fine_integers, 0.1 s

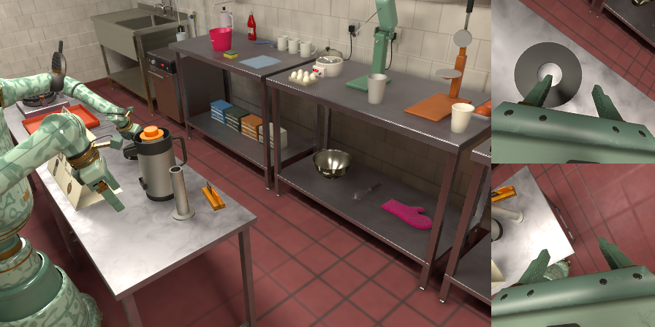R 514 -406 365, 32 6 -94, 15 -99 -1, 88. L 526 451 82, 35 37 -86, 74 -67 1, 72. Base. Camera 679 -1271 925, 16 84 -52, 97 -23 -6
51403,-40581,36488,-30562,-2219,-5164,8812,52598,45075,8243,-25982,-11586,-7204,7201,0,0,0

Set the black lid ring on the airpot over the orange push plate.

51421,-40580,36472,-30563,-2218,-5161,8812,53002,45557,5603,-25982,-11581,-7188,7201,1,-15,-2
